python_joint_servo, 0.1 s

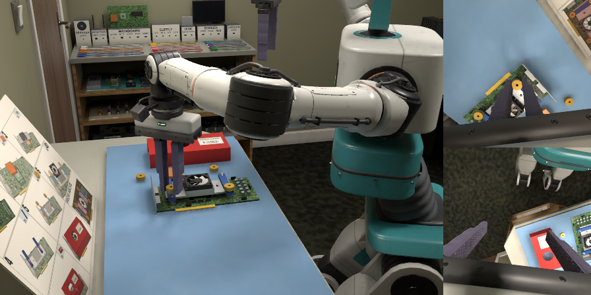R joints 145 38 -106 106 -44 98 -115, 339 -155 1126, 0 0 -100, 0 100 0, 128. L joints 110 52 -107 101 -78 87 131, 463 271 916, 0 0 -100, 99 -10 0, 20. Torso joints 298. Base. Camera 137 1061 1393, 24 -88 -41, -97 -26 0
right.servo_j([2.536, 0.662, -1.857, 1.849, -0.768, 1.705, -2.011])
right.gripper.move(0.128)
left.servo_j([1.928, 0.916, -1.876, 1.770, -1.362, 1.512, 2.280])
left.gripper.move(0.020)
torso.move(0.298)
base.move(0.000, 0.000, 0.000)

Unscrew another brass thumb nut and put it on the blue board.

left.servo_j([1.934, 0.916, -1.871, 1.768, -1.357, 1.521, 2.279])
left.gripper.move(0.012)
